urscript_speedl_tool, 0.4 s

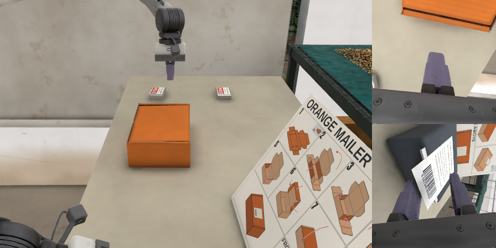R -83 448 351, 85 50 16, 49 -86 9, 45. L -48 382 1091, 0 99 -14, -100 0 0, 0. Base. Camera 539, 0 46 89, 100 -1 0

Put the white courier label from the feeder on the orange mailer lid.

speedl(in_tool([0.000, 0.000, 0.000, 0.00, 0.00, 0.00]), a=5) # right
rq_move(255) # right
speedl(in_tool([0.000, 0.000, 0.000, 0.00, 0.00, 0.00]), a=5) # left
rq_move(255) # left
set_base([0.000, 0.000, 0.000])
